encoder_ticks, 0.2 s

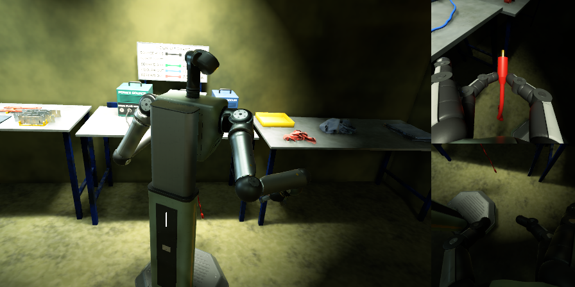R joints -67 19 65 125 -81 14 100, 139 -406 846, 45 49 -75, 74 -67 1, 43, tips 0 -31 144, 23 101 131, 0 30 146, -23 100 131. L joints -19 27 4 136 -47 -33 134, 469 141 919, 72 -51 -47, -58 -82 0, 10, tips 0 13 144, 23 -88 140, 0 -14 146, -23 -84 143. Torso joints 729. Base. Camera -1075 -566 1669, 85 33 -41, 39 -92 7
1280,2267,2785,3469,1127,2205,3181,43,0,-31,144,23,101,131,0,30,146,-23,100,131,1837,2351,2097,3601,1510,1667,3570,10,0,13,144,23,-88,140,0,-14,146,-23,-84,143,729,0,0,2048

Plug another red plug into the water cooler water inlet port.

1283,2267,2778,3462,1130,2201,3175,43,0,-31,144,23,103,128,0,30,146,-23,103,128,1831,2347,2094,3597,1517,1668,3557,0,0,-12,130,23,-88,141,0,25,121,-23,-88,140,754,0,0,2048
